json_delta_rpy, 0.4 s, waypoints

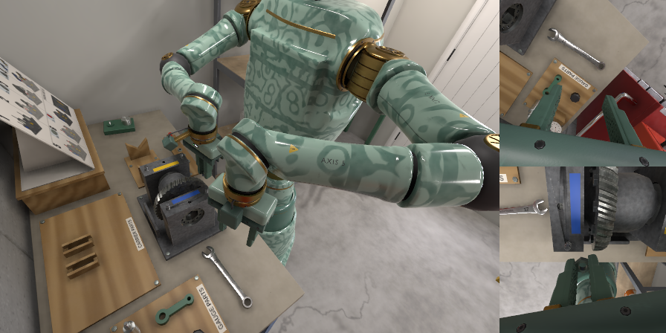R 377 62 1029, -1 0 -100, 24 -97 0, 16. L 424 294 1083, 1 0 -100, -44 90 -1, 54. Base. Camera 588 489 1501, -48 -55 -68, -81 57 11

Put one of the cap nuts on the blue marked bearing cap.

{"right": {"position": {"x": 1.2, "y": 19.9, "z": -13.8}, "rotation": {"roll": 0.5, "pitch": -0.3, "yaw": 2.4}, "grip": 0.00}, "left": {"position": {"x": -0.3, "y": -0.3, "z": 0.2}}, "base": {"forward": 0.1, "left": 0.1, "turn_left": 0.0}}
